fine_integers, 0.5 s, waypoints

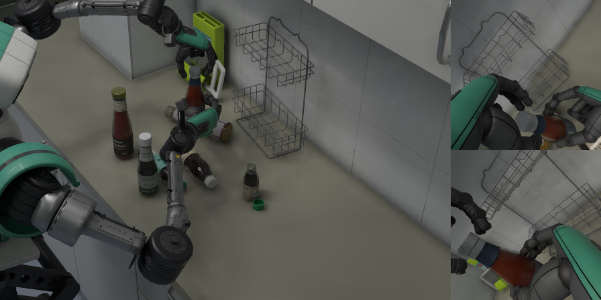R 599 5 187, 33 94 -7, 94 -34 -11, 44, tips 14 17 124, 22 75 125, 6 77 125, -11 43 56, -22 42 51. L 598 7 275, 3 9 -100, -95 31 0, 42, tips 15 -18 124, 24 -75 125, 6 -76 125, -10 -40 66, -21 -39 59. Camera -303 -1362 1287, 47 64 -61, 81 -58 1
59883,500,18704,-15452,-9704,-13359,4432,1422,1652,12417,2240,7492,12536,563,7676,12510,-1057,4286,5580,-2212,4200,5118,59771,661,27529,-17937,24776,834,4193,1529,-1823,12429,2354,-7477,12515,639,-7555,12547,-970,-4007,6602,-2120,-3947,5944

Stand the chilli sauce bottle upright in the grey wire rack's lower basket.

59866,498,18772,-15447,-9701,-13365,2933,1920,6220,10733,2083,5123,11910,615,5612,11800,-1078,4313,5539,-2171,4196,5123,60065,1127,27479,-18195,25150,359,3536,1529,-2423,12329,2354,-7277,12515,639,-7255,12447,-977,-4021,6569,-2095,-3950,5949
